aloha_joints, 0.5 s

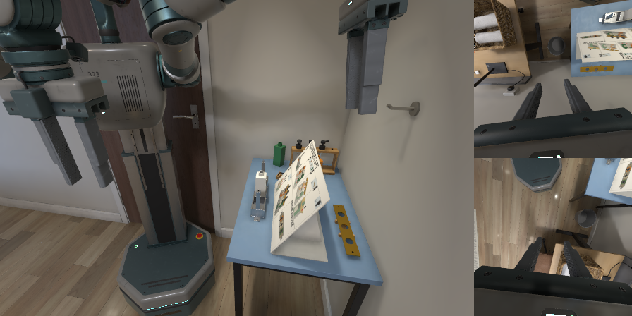R joints 110 5 -96 77 -70 90 -90, 623 66 1218, 0 1 -100, 33 94 0, 52. L joints 111 -5 81 70 -98 -100 4, 663 542 1327, 17 6 -98, -94 32 -14, 53. Torso joints 808. Base. Camera 992 262 1431, -86 16 -48, 19 98 -1
[1.931, -0.085, 1.410, 1.227, -1.715, -1.738, 0.069, 0.42, 1.917, 0.087, -1.677, 1.338, -1.220, 1.573, -1.574, 0.41, 0.808, 0.000, 0.000, 0.000]

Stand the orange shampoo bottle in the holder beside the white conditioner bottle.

[1.865, -0.011, 1.441, 1.607, -1.724, -1.634, -0.339, 0.41, 1.917, 0.087, -1.677, 1.337, -1.221, 1.573, -1.574, 0.41, 0.807, 0.000, 0.000, 0.000]
